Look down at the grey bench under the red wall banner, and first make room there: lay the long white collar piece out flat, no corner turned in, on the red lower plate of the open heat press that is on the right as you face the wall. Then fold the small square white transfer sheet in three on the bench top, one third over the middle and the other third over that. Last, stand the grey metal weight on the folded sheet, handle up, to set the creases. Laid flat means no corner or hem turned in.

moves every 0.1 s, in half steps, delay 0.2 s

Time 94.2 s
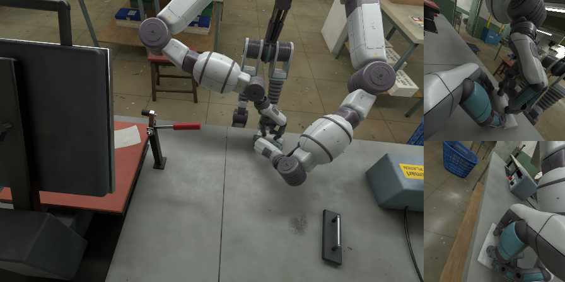C551 R578699420496599486593498463016t524534652i522587654m509554590e451617471 L575700413533557575591501459046t524488653i522397654m509446593e653622423

Lt494498500i498499500
Lt493498499
Li498499499
hold
Lt493498499
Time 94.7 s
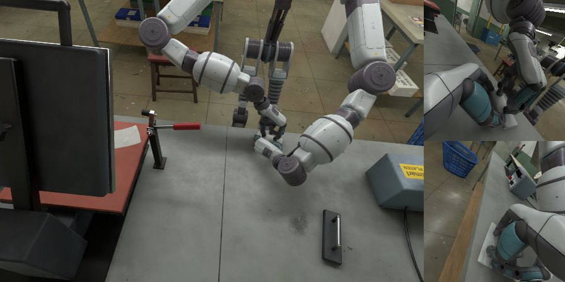C551 R578699419496599487593498463016t523534652i522587654m509554590e451616471 L575700413533557575591502459046t524488653i522397655m509446593e653622423

Lt492498500
Li498499500
Lt492498500
Lt491498500
Lt491498499
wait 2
Lt491498499
L500506500
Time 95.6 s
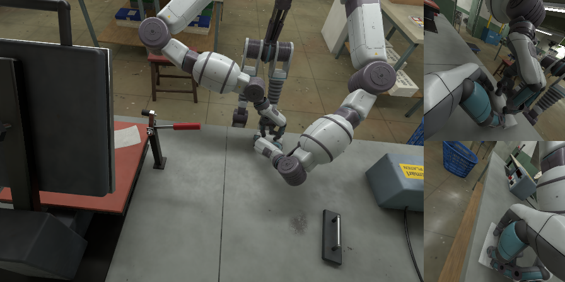C551 R578699419496599486593498463017t522533652i522587654m509554590e451616471 L575700413533557575591501459046t523488653i521397655m509446593e653622423

L498490492
R497510493 L499472479495500503500t491498499
R497510484 L509460449483500506500
R496510473 L522456425471500509500t504501501i501501500e535448475
R493510461 L531456410466500512500t507502501e541442474
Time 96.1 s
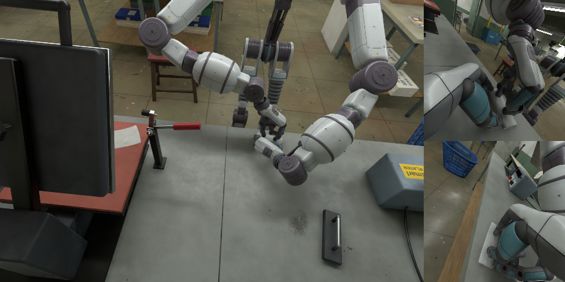C551 R578699418496599486593498463017t523533653i522587654m509554590e452616470 L575696410533559573591501459045t514486652i520396655m509446593e656619421

R492510451 L532456408464500513500e541444479
R491510444 L532460408463500511500e543450484
R492510442 L530458408463500511500e542452487
R491510444 L531462412465500510500t501500500e540458490
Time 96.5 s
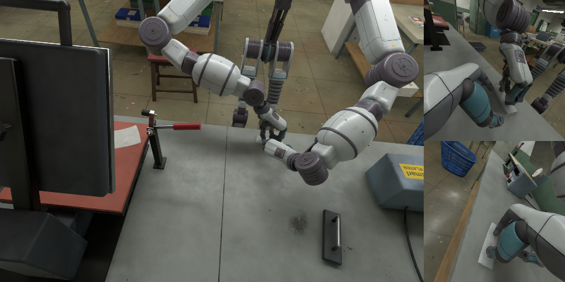C551 R577699410496599486593498463018t524532653i522587654m509554590e453613466 L581688391527578556591498459046t520487653i521397655m509446593e665607416

R491510449 L530464419468500511500e537462494
R493510457 L523472436473500508500
R494510469 L516482455480500505500
R494510483 L507494477
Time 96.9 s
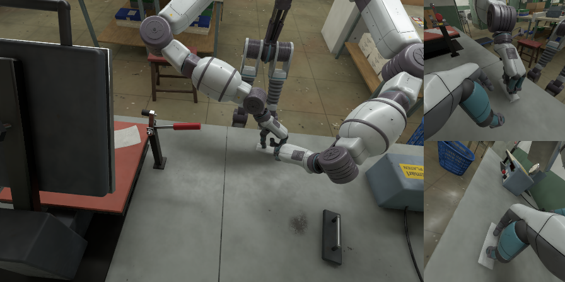C551 R576699399496599487593498463018t524532653i522587654m509554590e456610461 L587680372521591535592494460046t521487653i521397655m509446593e672599415

R496510491
hold
hold
hold
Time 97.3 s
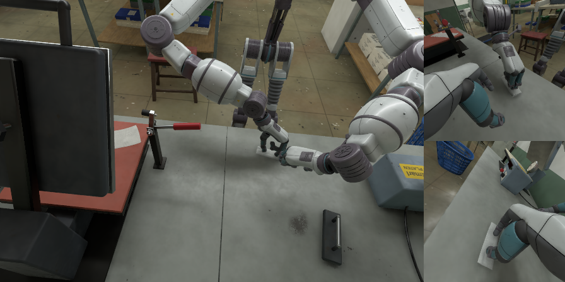C551 R576699397496599487593498463018t524532653i522587654m509554590e456610460 L588678368520594529592493460046t521487653i521397655m509446593e673598415

hold
hold
L499504498
hold
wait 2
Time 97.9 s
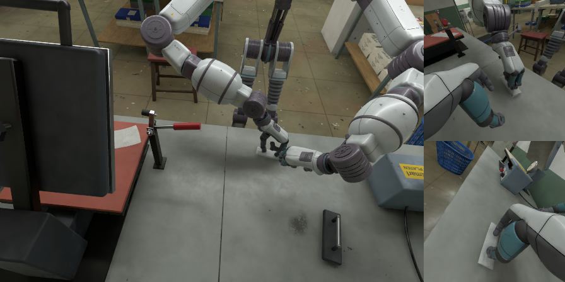C551 R576699396496599486593498463018t522532653i522587654m509554590e456610460 L588679368520594529592493460046t521487653i521397655m509446593e673598415

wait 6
Li500499500
Lt500505501i502494501m499500510
Lt500514501i504486501m498490533
Lt501515501i506478499m497458555
Lt501515499i506484499m498428548
Li505492499m499436525
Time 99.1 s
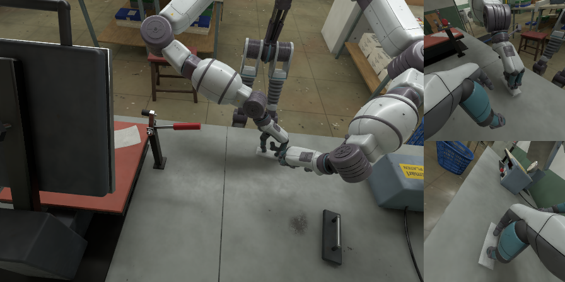C551 R575699396496599486593498463018t522532653i522587654m509554590e456610460 L588679368520594529592493460055t521493654i523390656m508445607e673598415

Lt499510498i503497500
Li501496499m500488499
hold
Rt499500500i500499500 L501500497t500496501i500501500m500502500
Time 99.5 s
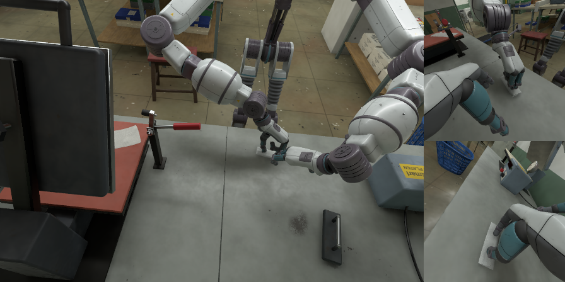C551 R575699396496599486593498463018t522532653i522587654m509554590e456610460 L588679368520594529592493460119t522511653i530372654m506372654e673598415

R498496501t500504500i501495500m500500499e495492498 L506498488496500502500t500492501i500506501m500507500
R500480504t500508499i501491499m500500496 L510492475492500502500t500489501i500509501m500510500
R497460508t500508499 L520486457487500502500t500489500i500510500m500510500
R490448511t500502500i500499500m500500496 L526478443483500501500t500489500i500510500m500510501
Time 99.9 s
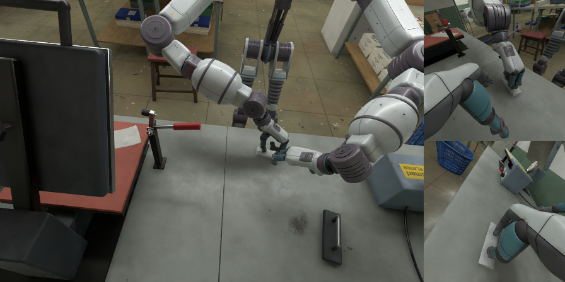C551 R575698397496599486593498463015t522534653i523584654m509554589e455609460 L589678366519594528592493461111t521507653i530376655m506375654e674598415

R462444518m500500496 L531478434480498500500t500490500i500510500m500511501e506472493
R434444525t499490501i499507501m500502505 L533480429478498500500t500489500i500510500m500511500e506470493
R414450528500500500500m500502505 L533482425476498500500t500489500i500511500m500511500e506476495
R436472519m500500508 L522490452485500501500t500489500i500511500m500511500
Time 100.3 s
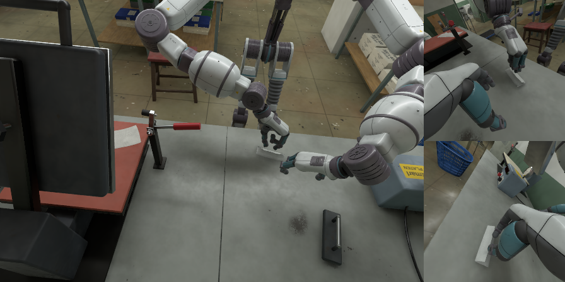C551 R572689399497599486593498463008t522539652i523581654m509554585e451604462 L593675355518597518592490462088t521495653i530387655m506386655e675594414

R473494508 L509500482t500490500i500511500m500511500
Rm500500502 L501502497t500491500i500510500m500511500
Rm500500501 Lt500492500i500511500m500511500
Lt500493500i500505500m500506500
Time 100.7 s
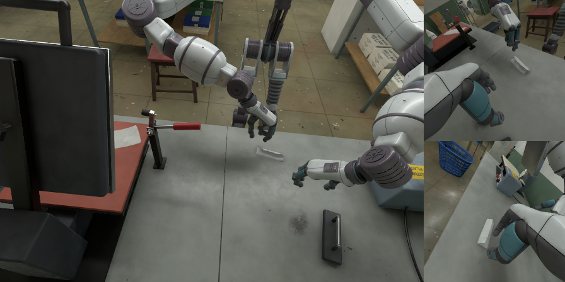C551 R560682403497599485593497463020t521530653i523586654m509554592e441596470 L598672345518598508592486464060t521482653i530401655m506401655e675591413

Lt500498500i500504500m500504500
R493498503 L503498496498500501500t500502500
R464494508498502501500 L512496474491500500500t500497499i500505499m500503499
R436490515496504502500 L522496454485498501500t500499500i500501500m500500499
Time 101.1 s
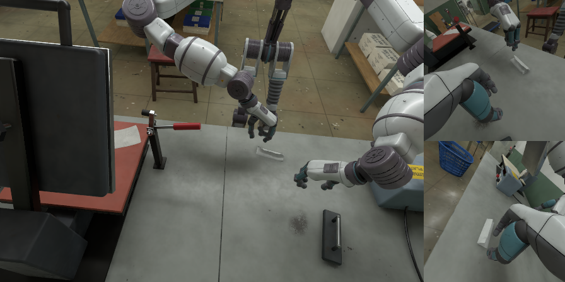C551 R560682403497599485593498463020t521530653i523586654m509554593e441596470 L598672344518598507592486464043t521473653i530410655m506411655e675591413

R421488520495506503500 L525494446482498500500t500498500
R417488521495506504500 L526496443480498500500m500499500
R406492520495506504500 L529500435479498501500
R396496518495506504500e455454574 L536508426476498500500e496494497
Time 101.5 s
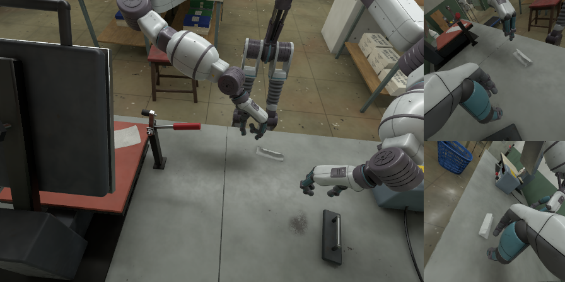C551 R547680406495598482592498460020t521530653i523586654m509554593e432591482 L602671334518598497593482466040t521473653i530413655m506412654e676589413

R394498519494506505500 L535512428476498500500e494496496
R401496516494506505500 L529510435478498500500e495498498
R423496514495504504500 L522510452482500500500e495502498
R447498510497502504500 L515508466487500500500
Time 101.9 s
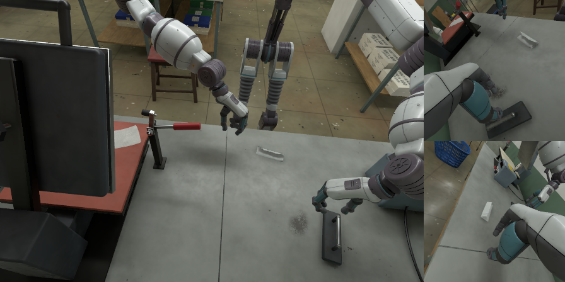C551 R525678409491597478590499456020t521530653i523586654m509554593e423582499 L609672319517597482593478471040t521473653i530412655m506412654e674589412

R473498504
L504502494
hold
hold
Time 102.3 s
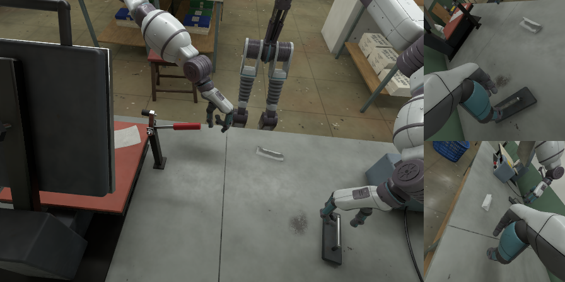C551 R516678411489597477589500455020t521530653i523586654m509554593e421579504 L612673313517595475593476473040t521473653i530412655m506412654e673589412

R500500500
hold
L501500502
hold
hold
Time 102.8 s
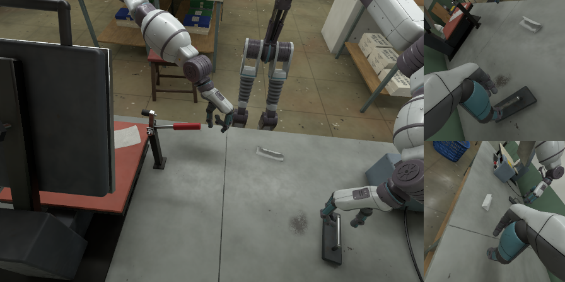C551 R515678411488597477589500455020t521530653i523586654m509554593e421579504 L612673313517595475593476473040t521473653i530412655m506412654e673589412

hold
L504516500t500498500i500503500m500501501
L508534498t500495500i500504500m500504501
L511550495t500495500m500505500
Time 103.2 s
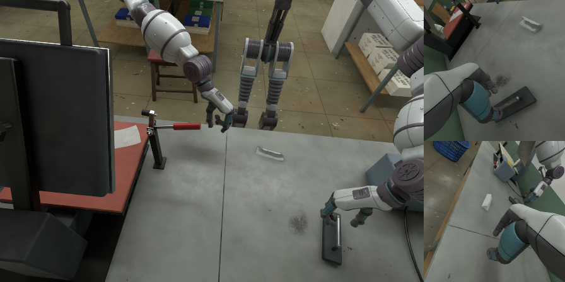C551 R516678411488597477589500455020t521530653i523586654m509554593e421579504 L612674313517595475593476473040t521472653i530413655m506412654e673589412

L509548491t500496499i500503499m500501499
L507542492t500490498i500507499m500503499
L506536493t500501500i500501500m500501500
L506530490t500496500i500503500m500503500
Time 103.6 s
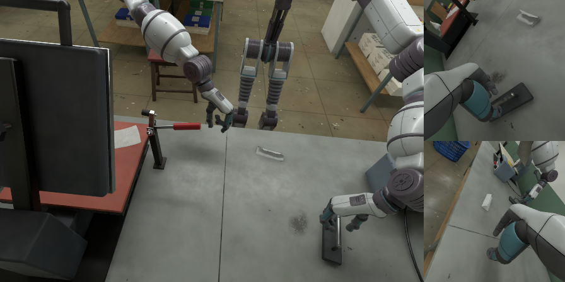C551 R516678411488597477589500455020t521530653i523586654m509554593e421579504 L614684311517595475593476473028t522465652i529419654m506415654e669595412

L504528494t500504501i500497500m500500501
L503518496i500497500
L501506497m500499500
hold
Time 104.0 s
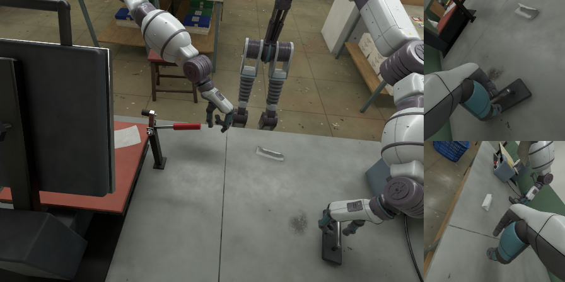C551 R515678411488597477589500455020t521530653i523586654m509554593e421579504 L615689310517595475593476473026t522465653i529419654m506417655e664597412

hold
Lt500499500i500501500m500502500
Lt500495500i500504500m500505500
hold
